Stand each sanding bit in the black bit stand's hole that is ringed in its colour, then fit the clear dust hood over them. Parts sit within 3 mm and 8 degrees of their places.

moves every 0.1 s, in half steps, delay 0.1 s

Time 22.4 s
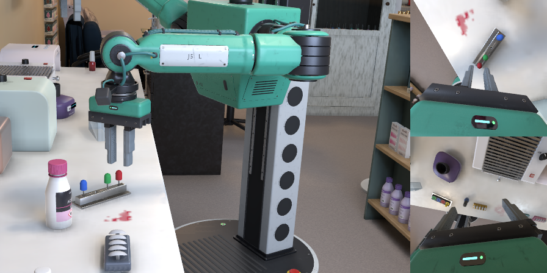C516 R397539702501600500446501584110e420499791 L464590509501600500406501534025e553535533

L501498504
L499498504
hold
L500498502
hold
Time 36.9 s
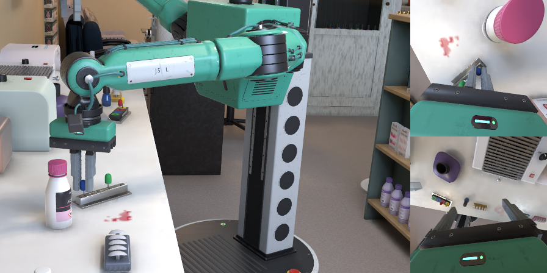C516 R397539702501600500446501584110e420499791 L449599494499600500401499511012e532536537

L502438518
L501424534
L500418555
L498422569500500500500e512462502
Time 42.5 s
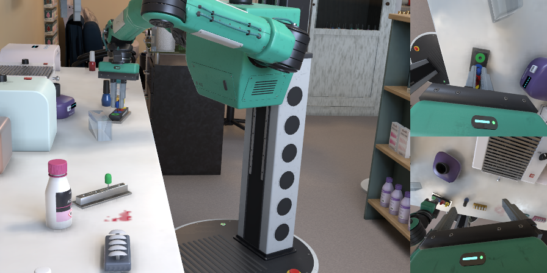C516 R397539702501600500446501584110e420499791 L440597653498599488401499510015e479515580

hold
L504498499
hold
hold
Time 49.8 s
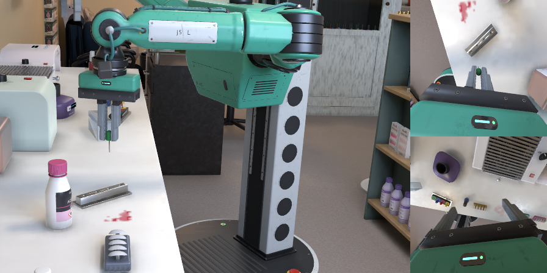C516 R397539702501600500446501584110e420499791 L457579518499600499401499511012e549525535

L487488613498500500500e489482506
L488496615
L488500617
L488502617498500500500
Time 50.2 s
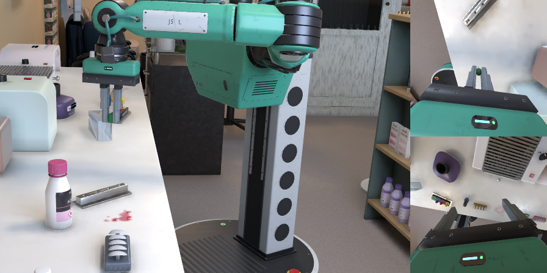C516 R397539702501600500446501584110e420499791 L454577541499600498401499511012e547522536

L488502615e459486510
L488502617498500500500e450478515
L488500617e446478518
L488500617498500500500
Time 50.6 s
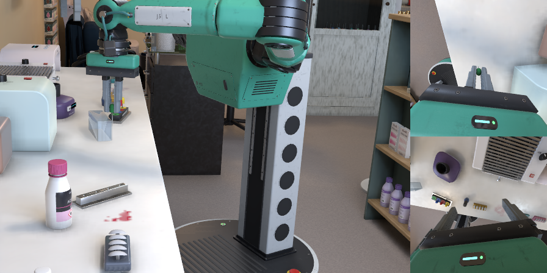C516 R397539702501600500446501584110e420499791 L451578565499600496401499510012e540519538

L488498615498498500500
L488498615498498500500e431480528
L488500615498500500500e426478535
L488500615e425478539
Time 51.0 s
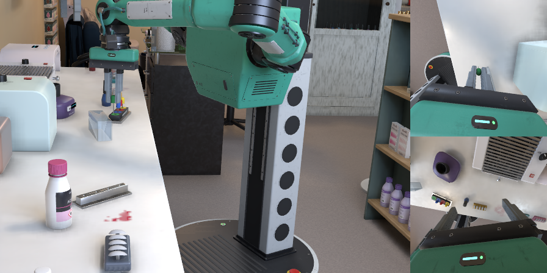C516 R397539702501600500446501584110e420499791 L447578589499600494400499510012e527515542

L488500615498500500500e421482543
L488500615e420482550
L490502615498500500500e419484556
L489506613e420486562
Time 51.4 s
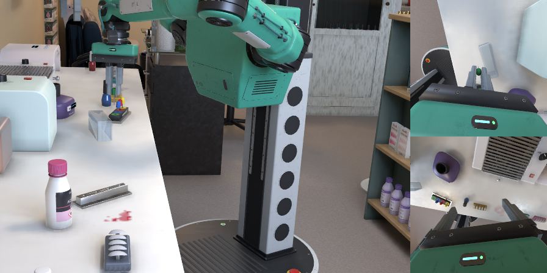C516 R397539702501600500446501584110e420499791 L444578613499600492400499510012e511510551

L489512611498500500500
L488518605
L490526590
L492534576500500502500e445510554
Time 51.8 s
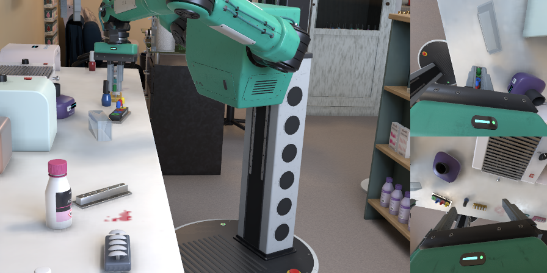C516 R397539702501600500446501584110e420499791 L441581636499600491400500510012e495508565

L498542555
L499540535
L500524516
hold
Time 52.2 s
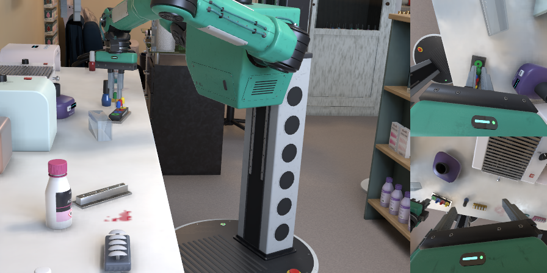C516 R397539702501600500446501584110e420499791 L440589646499600491400499510012e485511573

hold
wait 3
L504500497
hold
hold
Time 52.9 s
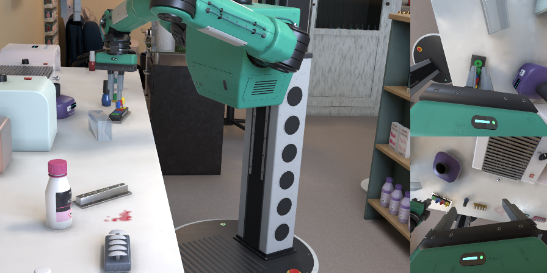C516 R397539702501600500446501584110e420499791 L440590646498600491400499510012e485511574

hold
L503506494
L503516492
L501520494
L500516502
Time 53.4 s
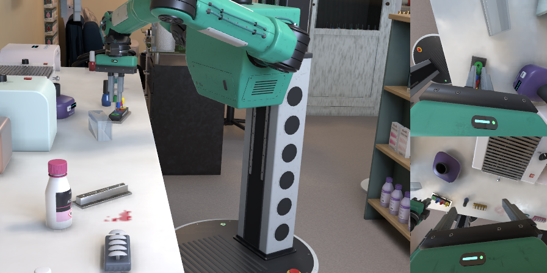C516 R397539702501600500446501584110e420499791 L440592645499600491400499510012e485513573

L503516504498500500500
L504516501496500501500
L502516498
L502512498498500502500
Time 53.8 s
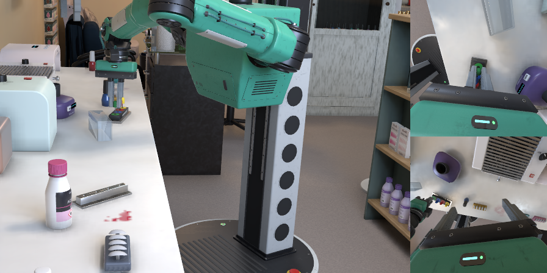C516 R397539702501600500446501584110e420499791 L440595646499599490400500510012e483514574

hold
L504502499498500500500
hold
hold
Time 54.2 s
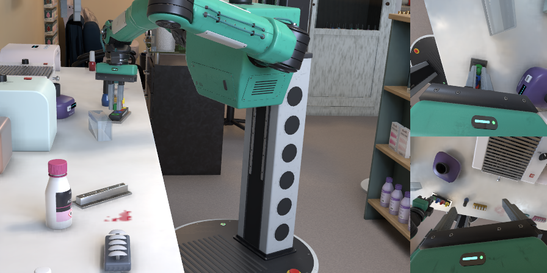C516 R397539702501600500446501584110e420499791 L440597646498599489400499510012e483515574

L502500498500500500513
hold
hold
hold
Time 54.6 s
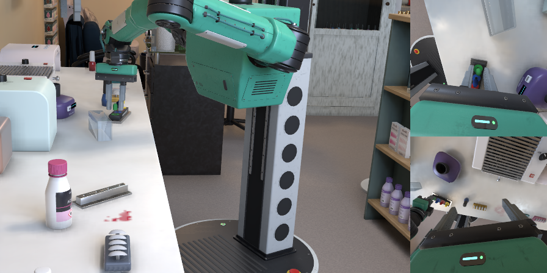C516 R397539702501600500446501584110e420499791 L440597645498599488400499510025e483515574

L504498501
hold
hold
hold
L502476500e504484501
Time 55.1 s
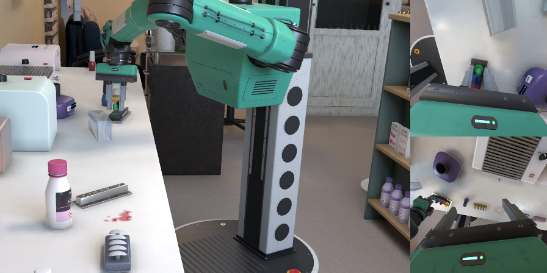C516 R397539702501600500446501584110e420499791 L440597646498599488400499510025e483515575

L501454496500498500511e512474498
L499450480502492500500e522478485
L496464460504486499520e530490470
L491476439506478499500
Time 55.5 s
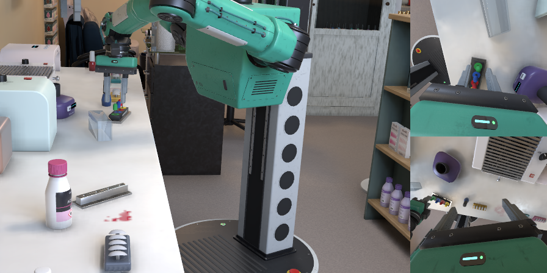C516 R397539702501600500446501584110e420499791 L440591644498599488400499507036e485511574

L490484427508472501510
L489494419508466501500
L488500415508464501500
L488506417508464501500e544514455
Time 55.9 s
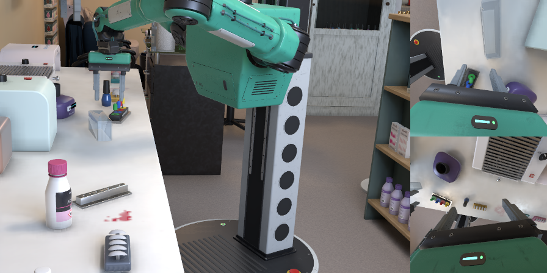C516 R397539702501600500446501584110e420499791 L437587630500600494401499488056e494512563

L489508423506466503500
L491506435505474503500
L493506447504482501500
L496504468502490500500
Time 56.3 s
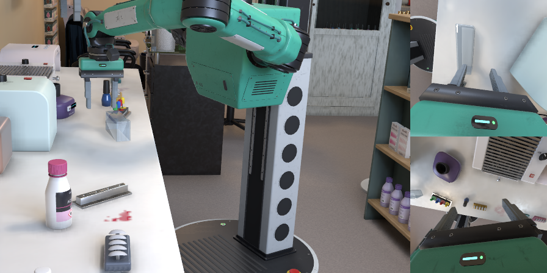C516 R397539702501600500446501584110e420499791 L435589614500600499406499466056e503515555

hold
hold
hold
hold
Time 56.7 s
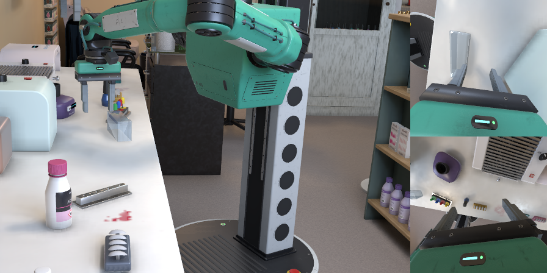C516 R397539702501600500446501584110e420499791 L434590610500600500408500461056e505516553

hold
L529498504
L556498508
L568498509500500502500e535494479
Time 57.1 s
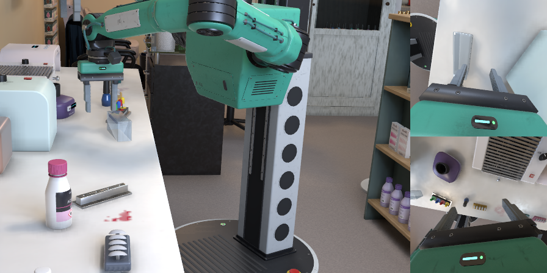C516 R396539702501600500446501584110e420499791 L437590611500600499408500461056e506516553

L562498508e534492481
L541500504e521496489
hold
hold
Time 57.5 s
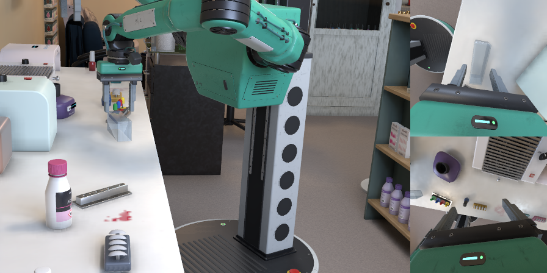C516 R397539702501600500446501584110e420499791 L448590612499600500408499461056e512514549

hold
L502508500
L502520500500498500500
L500534500
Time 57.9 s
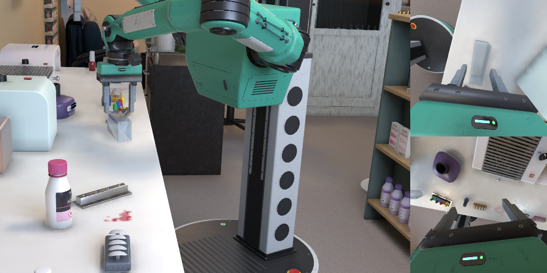C516 R397539702501600500446501584110e420499791 L447591612499600500408499461056e512515549

L502542500
L502536500
L502522500
L502508500
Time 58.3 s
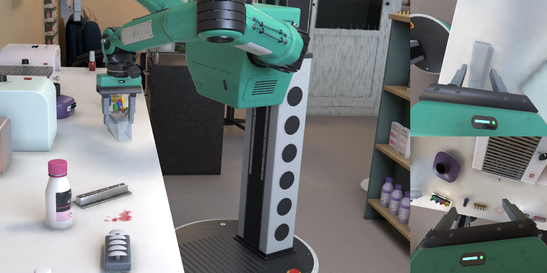C516 R397539702501600500446501584110e420499791 L447599612499600500408499461056e510519549

hold
hold
L502498500500500500476
hold
hold
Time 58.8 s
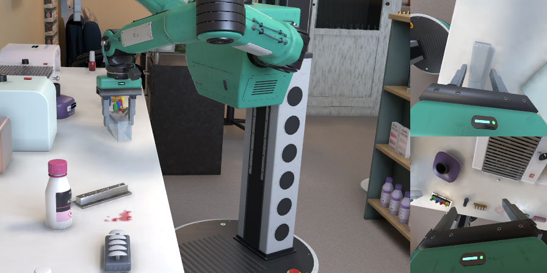C516 R397539702501600500446501584110e420499791 L447599612499600500408499461050e510520549

hold
hold
L502498500500500500493
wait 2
L502478500e504486501
L502456502500502502500e508476503
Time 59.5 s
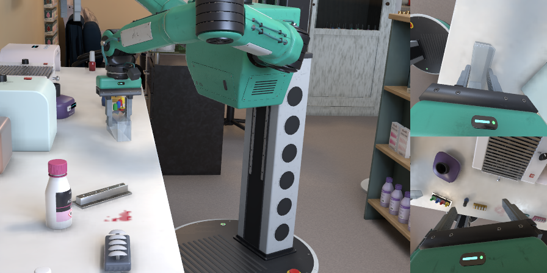C516 R397539702501600500446501584110e420499791 L447599612500600500408500461038e510519549

L502426514501508504500e509464507
L500412532501516504500e502458514
L496416557501524506500
L493434580499530508500
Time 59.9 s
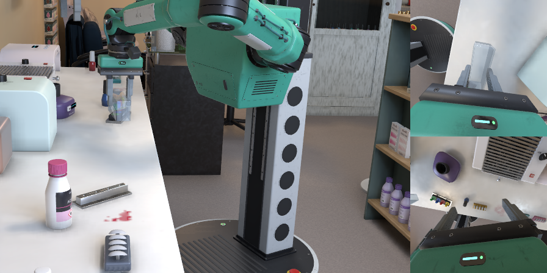C516 R397539702501600500446501584110e420499791 L447584616497600500405497468038e511512550

L491460596501532508500
L493484606501534508500e438486551
L491506610503534508500e433494556
L491516608503532510500
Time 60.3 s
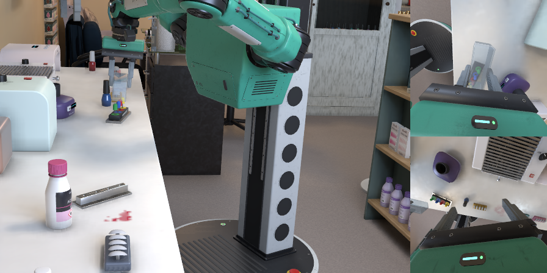C516 R397539702501600500446501584110e420499791 L444577637491600501401492491038e502507559

L493522592503528508500
L496522571503522508500
L498514541
L502504514502504502500
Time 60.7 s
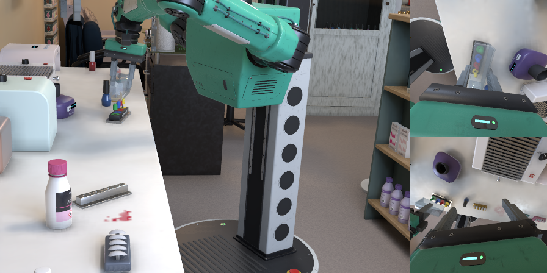C516 R397539702501600500446501584110e420499791 L442582655487599505401486509038e490508570

hold
hold
L502518502
L502536502e490516503
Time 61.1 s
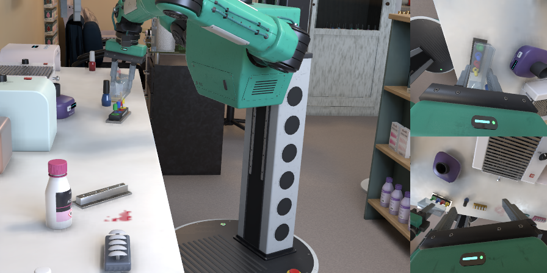C516 R397539702501600500446501584110e420499791 L442582655487599506401486509038e488509571

L502546500e488520504
L502540498e490520501
L504530499
L502520500
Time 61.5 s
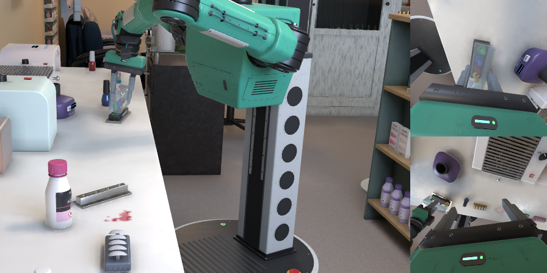C516 R397539702501600500446501584110e420499791 L442591656487599506401486510038e486513571

L498510502
L495504505
L497506505497500496500
L499512504495500491500
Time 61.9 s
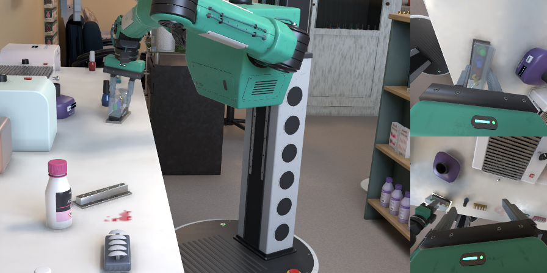C516 R397539702501600500446501584110e420499791 L441594656487599506401487510038e485514572

L498516502494500485500
L498516502491500481500
L500508500494500487500
L502502500
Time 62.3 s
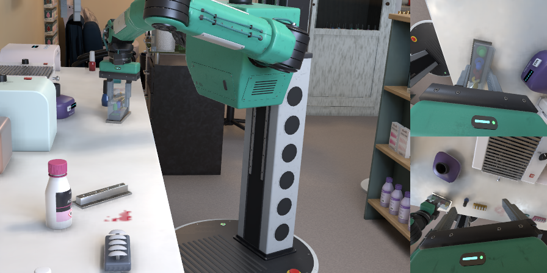C516 R397539702501600500446501584110e420499791 L441597657499600500401499510038e481517576

hold
hold
L504500499500500500518
hold
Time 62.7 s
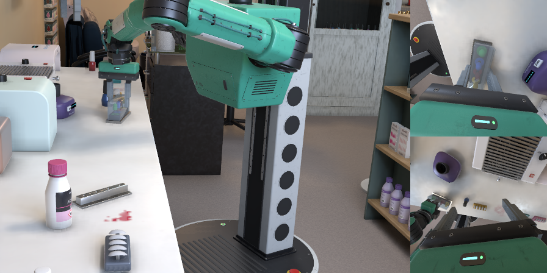C516 R397539702501600500446501584110e420499791 L441597657499600500401499510038e480517577

hold
L502498500
L502494500
L502480500
L502462500e506478503
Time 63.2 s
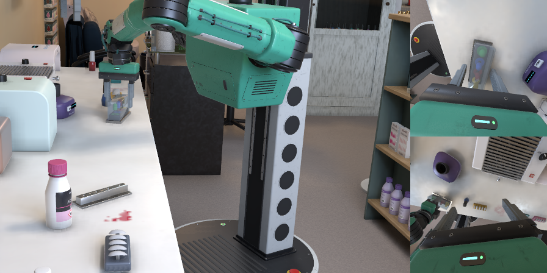C516 R397539702501600500446501584110e420499791 L441597657500600500401500510056e480517577

L502442500e512468500
L502426500e514464500
L502424500e516466498
L502432498
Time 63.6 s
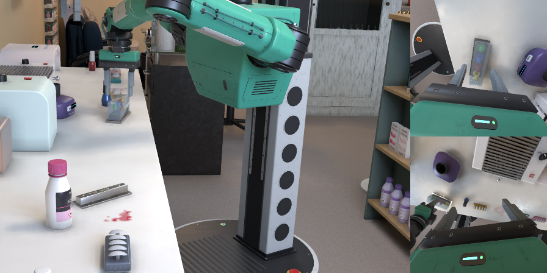C516 R397539702501600500446501584110e420499791 L441586657499600500401499510056e482511577

L502450500
L502466500
L504482499
hold
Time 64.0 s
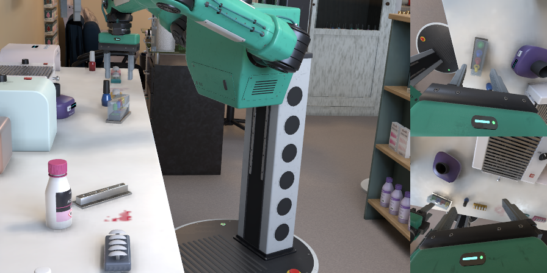C516 R397539702501600500446501584110e420499791 L441576657500600500401500510056e485506577

hold
hold
hold
hold
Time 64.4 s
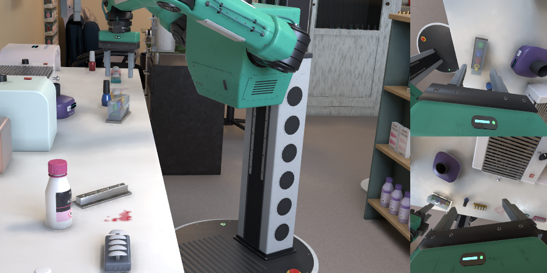C516 R397539702501600500446501584110e420499791 L441575657500600500401500510056e485506577

hold
hold
hold
hold
